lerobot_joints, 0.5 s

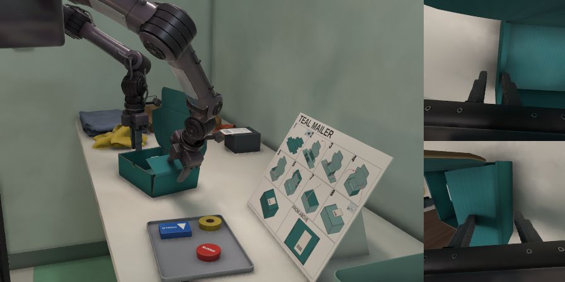R joints 49 53 -93 84 -34 15 115, 411 -160 84, 1 63 -78, 0 -78 -63, 62. L joints 61 28 -100 86 -63 -24 143, 411 101 87, 0 -1 -100, -3 -100 1, 24. Torso joints 924. Base. Camera -249 -1268 535, 56 78 -27, 82 -58 1
{"right_j1.pos": 48.6, "right_j2.pos": 52.8, "right_j3.pos": -93.0, "right_j4.pos": 84.4, "right_j5.pos": -33.6, "right_j6.pos": 15.1, "right_j7.pos": 114.7, "right_grip.pos": 57, "left_j1.pos": 61.0, "left_j2.pos": 27.9, "left_j3.pos": -99.9, "left_j4.pos": 85.6, "left_j5.pos": -63.1, "left_j6.pos": -23.5, "left_j7.pos": 142.5, "left_grip.pos": 21, "t1.pos": 924.2, "forward.pos": 0.0, "left.pos": 0.0, "turn_left.pos": 0.0}

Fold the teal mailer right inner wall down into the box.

{"right_j1.pos": 53.0, "right_j2.pos": 43.1, "right_j3.pos": -94.2, "right_j4.pos": 87.6, "right_j5.pos": -44.4, "right_j6.pos": -7.6, "right_j7.pos": 124.8, "right_grip.pos": 50, "left_j1.pos": 60.6, "left_j2.pos": 27.4, "left_j3.pos": -100.3, "left_j4.pos": 84.6, "left_j5.pos": -62.6, "left_j6.pos": -23.8, "left_j7.pos": 142.2, "left_grip.pos": 22, "t1.pos": 923.5, "forward.pos": 0.0, "left.pos": -0.2, "turn_left.pos": 0.0}
